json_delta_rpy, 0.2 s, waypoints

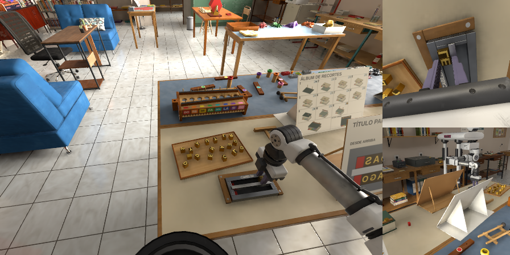R 530 -324 38, 1 0 -100, -100 -1 -1, 24. Base. Head -8 43. Camera 252 -12 600, 72 -10 -69, -14 -99 0

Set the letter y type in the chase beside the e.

{"arm": {"position": {"x": 1.3, "y": 1.9, "z": 19.0}}, "base": {"forward": 0.0, "left": 0.1, "turn_left": 0.0}}
